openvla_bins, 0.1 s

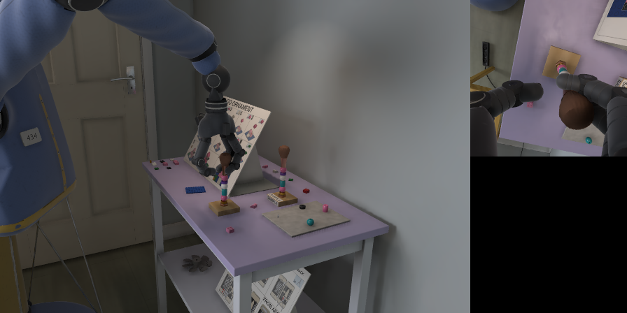R -50 48 1126, 0 95 31, 77 -20 61, 19, tips 0 -18 159, 15 18 163, -15 28 163. Base. Camera 508, 0 -95 -30

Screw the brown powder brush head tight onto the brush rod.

125 127 129 127 133 129 37 128 128 128 128 128 128 128 128 128 128 128 128
